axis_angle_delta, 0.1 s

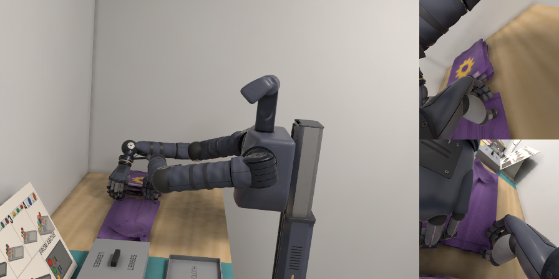R 605 -239 819, 0 0 -100, 17 99 0, 26, tips 15 26 124, 21 67 125, 4 67 125, -12 68 122, -27 70 109. L 461 -248 820, 0 0 -100, -25 97 0, 25, tips 15 -27 125, 21 -67 125, 4 -67 125, -13 -68 121, -27 -70 109. Base. Camera 228 1734 1536, 1 -98 -21, -100 -3 9

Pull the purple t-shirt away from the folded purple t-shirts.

right position: 0.0 0.0 -0.2; rotation: -0.40 0.82 -0.40 0.1; gripper: 2.0; thumb: 0.0 0.3 0.0; index: 0.0 -0.5 0.0; middle: 0.0 -0.4 0.0; ring: 0.0 -0.4 0.0; little: 0.0 -0.5 0.0
left position: 0.0 0.0 -0.1; rotation: 0.73 0.69 -0.02 0.1; gripper: 1.8; thumb: 0.0 -0.5 0.0; index: 0.0 0.3 0.0; middle: 0.0 0.4 0.0; ring: 0.0 0.5 0.0; little: 0.0 0.4 0.0
base: 0.0 0.0 0.0
